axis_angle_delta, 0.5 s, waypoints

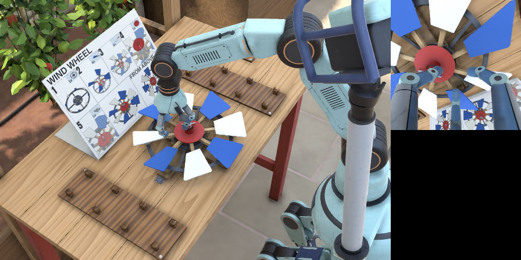R 478 179 109, 0 1 -100, 87 49 0, 53, tips 0 -37 147, 29 17 146, -29 17 146. Base. Camera -111 916 1157, 37 -54 -75, -84 -54 -2

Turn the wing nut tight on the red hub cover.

position: -2.1 -2.3 -0.1; rotation: 0.00 -0.02 1.00 28.0; gripper: 5.0; thumb: 0.0 0.5 -0.1; index: 0.0 0.0 0.0; middle: -0.1 0.1 0.0
base: 0.0 0.0 -0.1
